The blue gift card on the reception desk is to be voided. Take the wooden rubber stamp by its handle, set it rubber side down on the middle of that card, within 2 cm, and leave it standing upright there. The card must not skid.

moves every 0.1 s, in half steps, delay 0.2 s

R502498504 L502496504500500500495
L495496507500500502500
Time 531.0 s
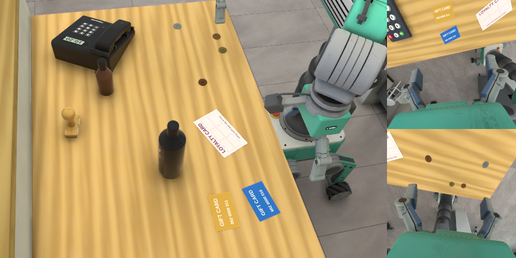C555 R527668461500600500480500598116e547611544 L562654350500600500480500598116e605581422

L484494514499500506491
L463492525497500510500
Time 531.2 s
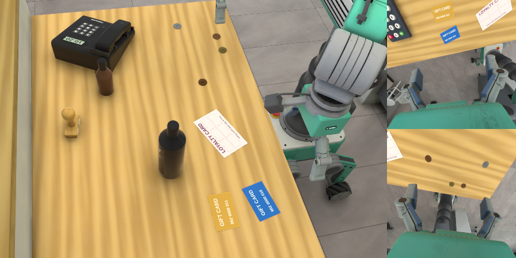C555 R527668461500600500480500598116e547611544 L562654350500600500480500598116e605581422

L442490539497502512487
L421488550498502514500
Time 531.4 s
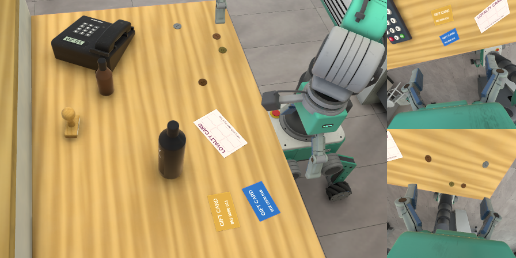C555 R527668461500600500480500598116e547611544 L560654351497600500480500598109e605581422

R500496502 L410486557498502514495
L404486560496500517500e471520530
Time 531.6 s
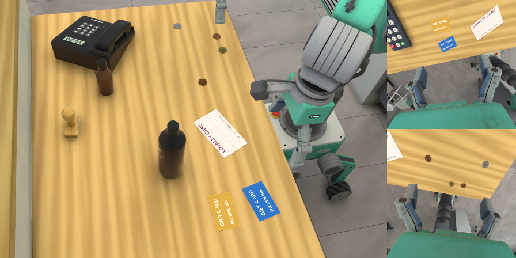C555 R527668461500600500480500598116e547611544 L555653354494600499480500598102e605581425

L403486562496500517495e475520525
L403486562496502519500e483512512
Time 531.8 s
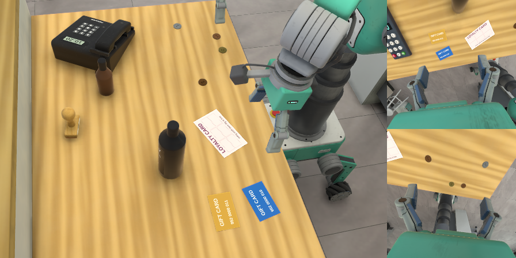C555 R527668461500600500480500598116e547611544 L543652361488599498481500598097e603582427

L404484560498502520496e492504497
L404486560496502521500e495502489
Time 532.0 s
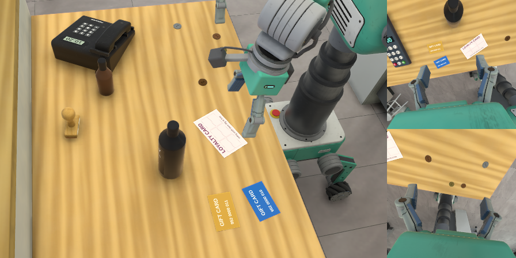C555 R527668461500600500480500598116e547611544 L532651368482598496481500598092e601584431

L404486560496502521495e490506485
L402486560497502523500e484510488
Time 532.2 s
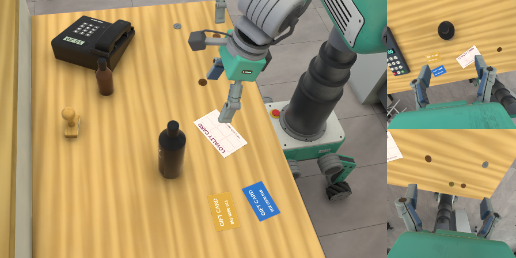C555 R527668461500600500480500598116e547611544 L522649374475597496482500598088e600585432

L404486558497502523495e478514486
L402494556497502523500e468522488
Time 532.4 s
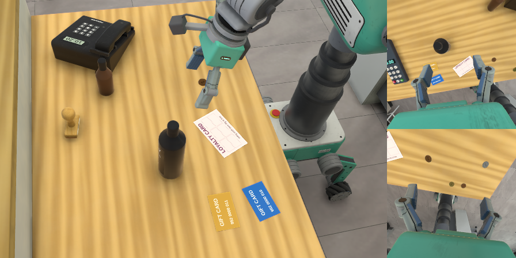C555 R527668461500600500480500598116e547611544 L514649379471595495482500598083e600585431

L401504550497502523496e460528485
L400522544497502523500e450536486
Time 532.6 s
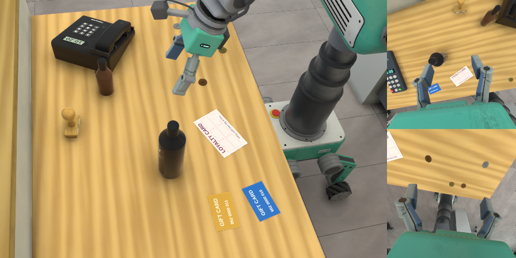C555 R527668461500600500480500598116e547611544 L504648385463593494483500599078e598586430

L401536534496502521496
L406554523496500521500
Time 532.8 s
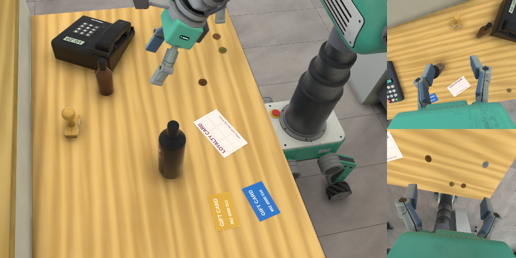C555 R527668461500600500480500598116e547611544 L491649391455589493484499599074e594589429

L413566512496500521500
L418576506496502521500
